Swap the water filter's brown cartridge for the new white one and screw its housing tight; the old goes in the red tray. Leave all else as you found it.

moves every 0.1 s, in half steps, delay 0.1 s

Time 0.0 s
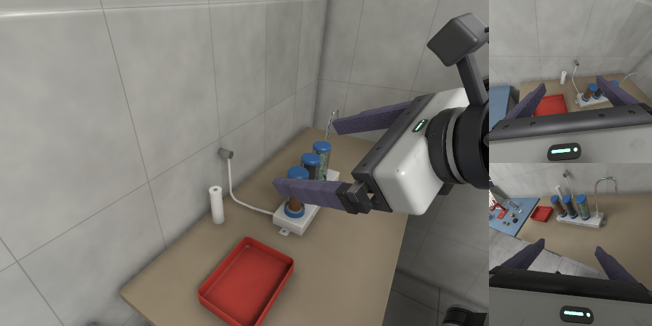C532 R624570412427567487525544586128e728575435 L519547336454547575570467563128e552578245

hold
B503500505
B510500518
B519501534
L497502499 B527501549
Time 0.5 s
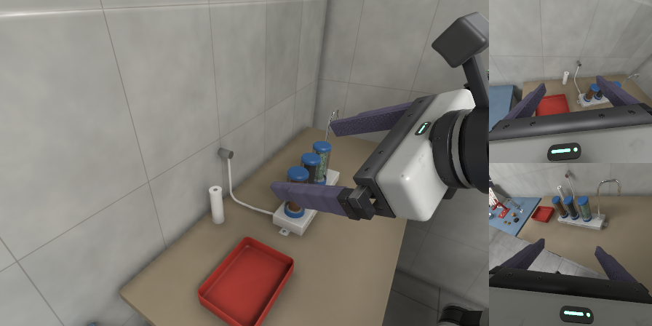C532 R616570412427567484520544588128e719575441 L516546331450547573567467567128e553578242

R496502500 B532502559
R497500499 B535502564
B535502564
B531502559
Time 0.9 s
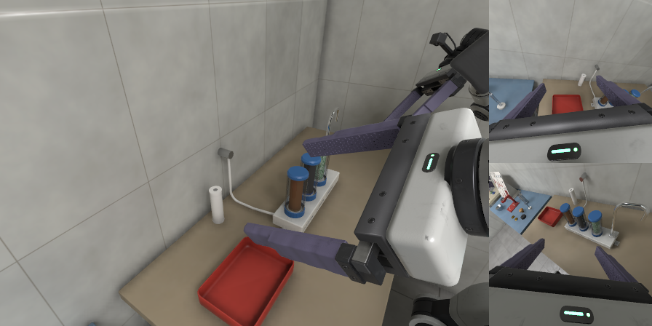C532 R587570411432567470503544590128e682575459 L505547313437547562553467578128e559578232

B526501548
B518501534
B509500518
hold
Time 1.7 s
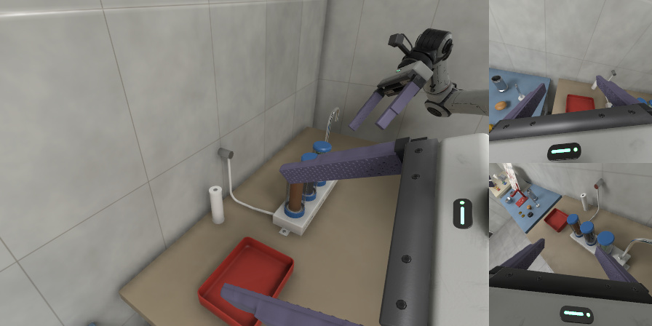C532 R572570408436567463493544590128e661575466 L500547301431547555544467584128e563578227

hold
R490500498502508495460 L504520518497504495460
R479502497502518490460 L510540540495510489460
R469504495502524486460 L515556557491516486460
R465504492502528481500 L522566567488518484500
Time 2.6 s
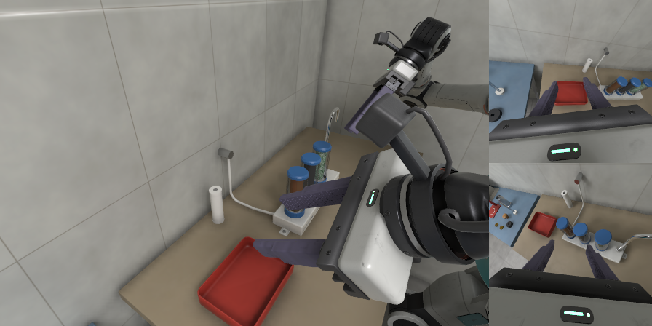C532 R561571406443581485530538588076e631562464 L507566322451564559554470579060e561561222

R472504491501526484500e452440487 L526532547489516494500e455512536
R469508490501528482500e451436481 L534536559484520494500e429550570
R465510490501530482500e454436477 L538538559482522495500e431546580
R465510490498530481500e457438474 L536532549484520499500
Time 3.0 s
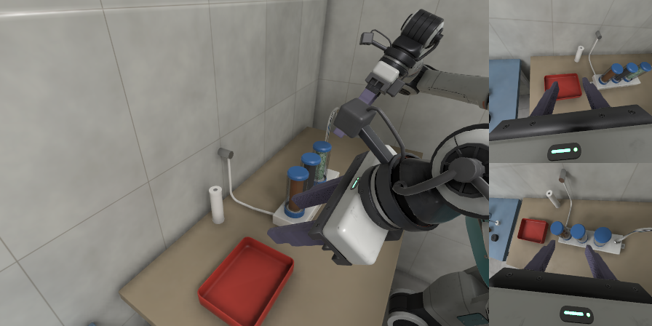C532 R554573404452588498553531579076e620548460 L514574333462573557563475574060e548567235

R467510486496530482500e460442470 L537528542483518501500
R467512486496530482500e460448466 L541530545478520501500
R466516489496530482500e459466464 L543532546476522505500
R467518486494530483500e460472461 L543530540475522507500
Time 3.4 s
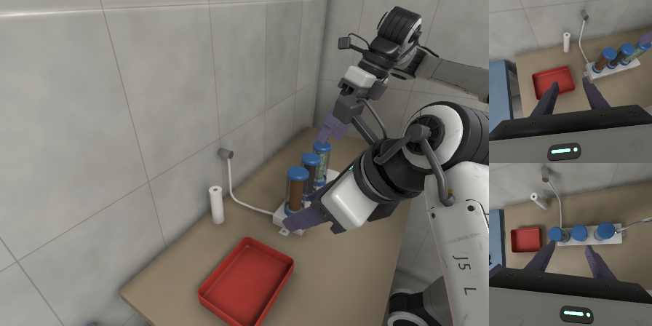C532 R546575401467594506574522563076e611537452 L522581343469581550574487566060e538570251

R466518485492530484500e463476462 L536524530478518506500e470486558
R467518486492530484500e462488460 L525516521485512505500e479478536
R466520485490530483500 L515510513490508502500e488484521
R466522485490530483500
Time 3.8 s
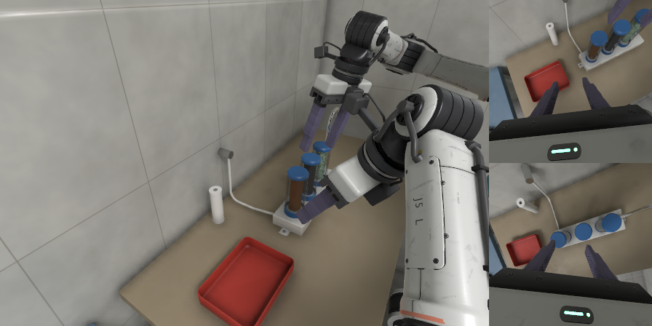C532 R539579398482598507589514543076e602534442 L529585350471586541582500558060e533567261

R466522485491530485500
R467520482492530484500
R473518484493526485500
R480514490494520492500
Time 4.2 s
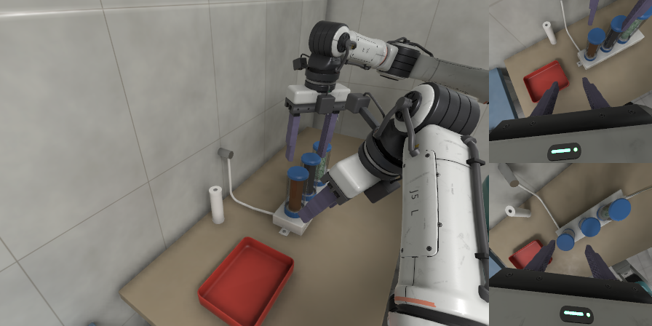C532 R532584394497600502598503520076e594536432 L529586350471587541582500557060e533567261

R488508497496512495500
hold
R499500498
hold
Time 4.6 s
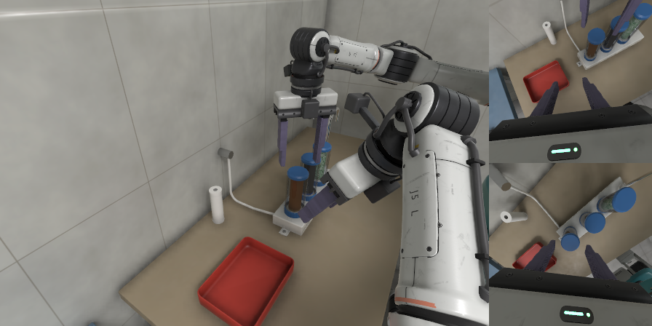C532 R529586394500600500599500513076e593536430 L529586350471587541582500557060e533567261

hold
R498508501501508502500
R498518501500518500500
R501528502500526500500
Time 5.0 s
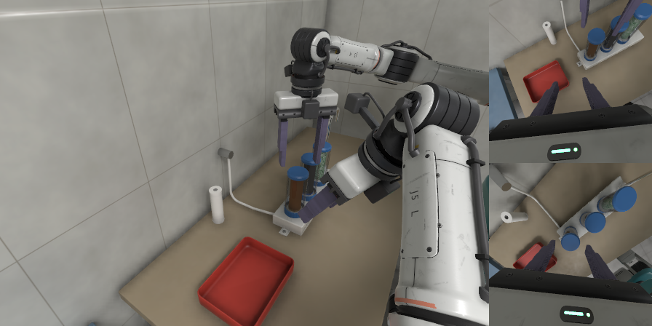C532 R529587394500600500600500508076e593537430 L529586350471587541582500557060e533567261

R501532502500530500500
R501536502500532500500
R498540501500534500500
R500540500500532500500
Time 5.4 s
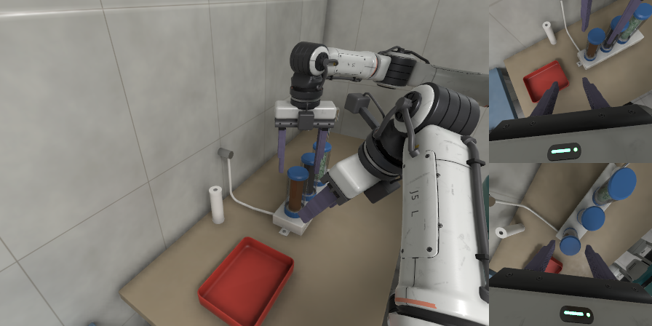C532 R529594394500600500599500485076e593541431 L529586350471587541582500557060e533567261

R500538500500530500500
R500528500500524500500
R500518500500516500500
R500508500
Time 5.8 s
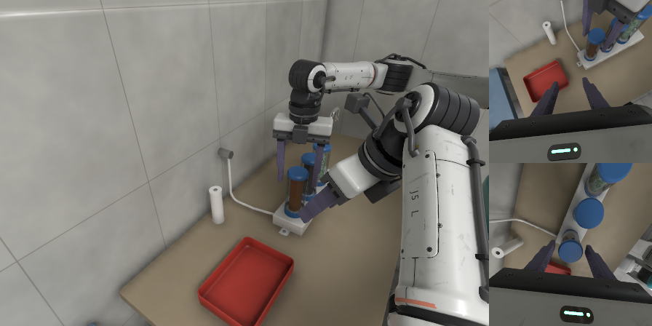C532 R529602394500600500594500465076e593545432 L529586350471587541582500557060e533567261

hold
R500500500
R500500500500500500468
hold
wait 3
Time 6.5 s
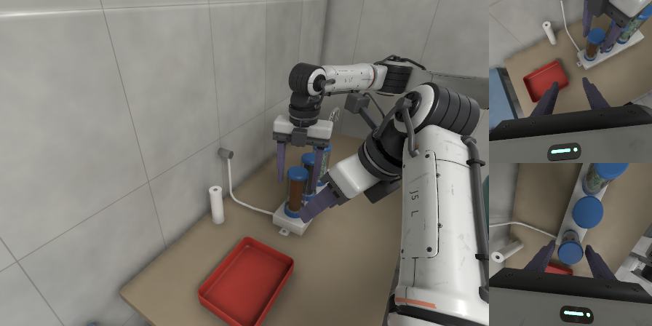C532 R529602394500600500593500463070e593545432 L529586350471587541582500557060e533567261

hold
hold
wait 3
R500500500500484500500
R500500500500468500500
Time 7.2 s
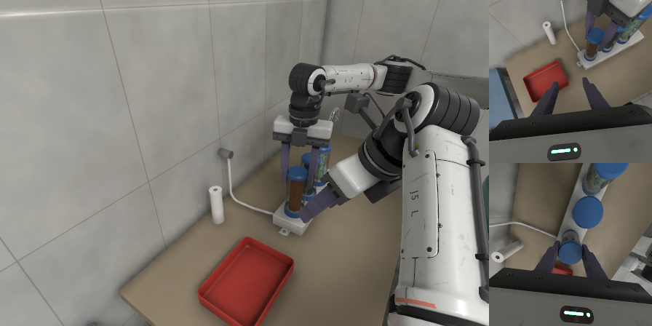C532 R529602394500600500593500464053e593545432 L529586350471587541582500557060e533567261

R500500500500462500500
R500500500500458500500
R500500500500434500500
R500500500500408500500
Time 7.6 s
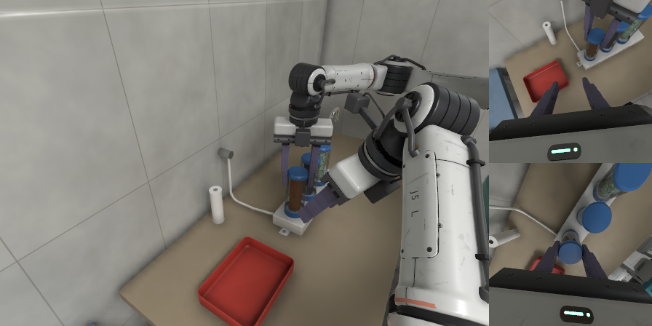C532 R529602394500600500600500495053e593545432 L529586350471587541582500557060e533567261

R500500500500398500500
R500500500500398500500
R500500500500398500500
R500500500500396500500
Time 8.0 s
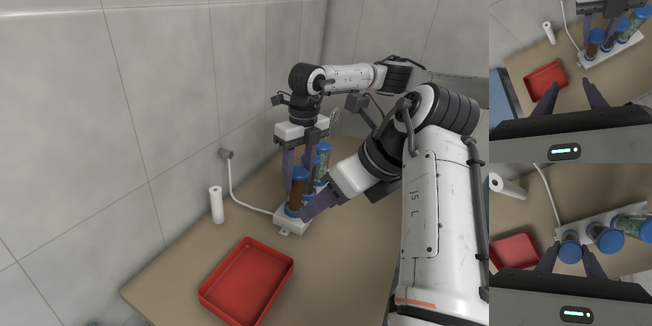C532 R529602394500600500575500566053e593545432 L529586350471587541582500557060e533567261

R500500500500396500500
R500498500500398500500
R500498500500398500500
R500498500500396500500
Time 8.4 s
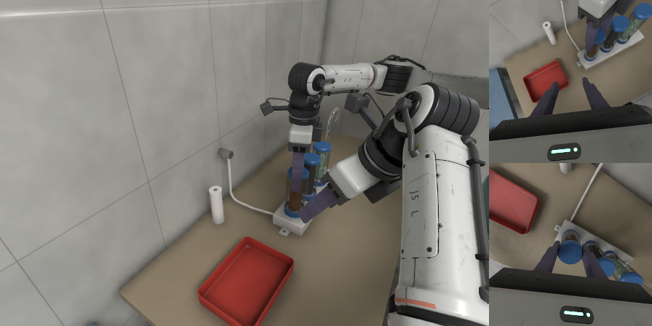C532 R529602394500600500506500600053e593544432 L529586350471587541582500557060e533567261

R500498500500396500500
R500498500500398500500
R501498502500398500500
R501498502498396501500
